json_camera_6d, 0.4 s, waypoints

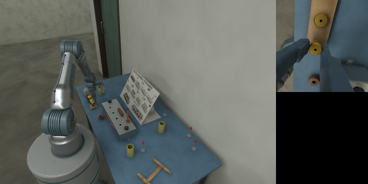R -378 85 1470, -1 80 60, 92 -22 31, 30. Base. Camera 1009, 1 -80 -60
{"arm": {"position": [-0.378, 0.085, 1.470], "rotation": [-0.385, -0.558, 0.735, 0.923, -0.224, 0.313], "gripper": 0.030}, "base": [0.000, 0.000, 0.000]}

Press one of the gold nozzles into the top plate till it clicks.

{"arm": {"position": [-0.377, 0.071, 1.459], "rotation": [-0.385, -0.556, 0.737, 0.923, -0.223, 0.314], "gripper": 0.000}, "base": [0.000, 0.000, 0.000]}
